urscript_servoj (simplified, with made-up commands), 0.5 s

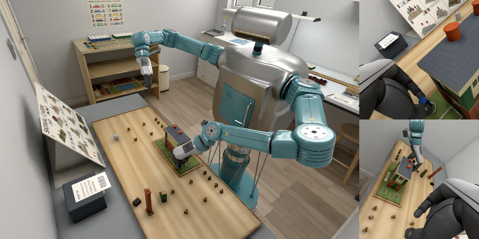R joints 117 63 -96 99 121 -69 -37, 484 -256 233, 0 0 -100, 33 94 0, 12, tips 15 28 124, 15 66 125, 6 44 74. L joints 99 41 -107 111 50 -48 78, 519 93 56, -5 -20 -98, -97 25 0, 3, tips 15 -35 124, 16 -61 125, 7 -45 64. Torso joints 283. Base. Camera 844 542 680, -46 -66 -59, -84 54 4
right: servoj([2.0431, 1.1065, -1.6773, 1.7306, 2.1148, -1.2002, -0.6407])
right: rq_move(222)
right: set_thumb([0.015, 0.028, 0.124])
right: set_index([0.015, 0.066, 0.125])
right: set_middle([0.006, 0.044, 0.074])
left: servoj([1.7230, 0.7111, -1.8756, 1.9397, 0.8753, -0.8342, 1.3573])
left: rq_move(247)
left: set_thumb([0.015, -0.035, 0.124])
left: set_index([0.016, -0.061, 0.125])
left: set_middle([0.007, -0.045, 0.064])
set_torso([0.283])
set_base([0.000, 0.000, 0.0000])

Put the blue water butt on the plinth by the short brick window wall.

right: rq_move(223)
left: servoj([1.7051, 0.7065, -1.8747, 1.9431, 0.8384, -0.8391, 1.3758])
left: rq_move(254)
left: set_thumb([0.016, -0.045, 0.122])
left: set_index([0.017, -0.051, 0.122])
left: set_middle([0.007, -0.045, 0.063])
